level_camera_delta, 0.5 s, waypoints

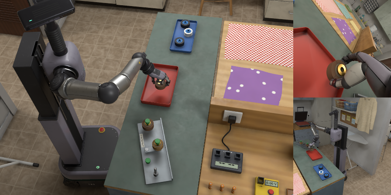R -24 1391 1129, 0 100 0, 98 0 -21, 52, tips 12 8 105, 20 72 105, 5 73 105, -8 36 47. Base. Camera 2381, -5 80 60, 100 7 0

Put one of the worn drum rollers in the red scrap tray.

R507514609500498500486t502515499i499492500m500492499r500500500 B500500500
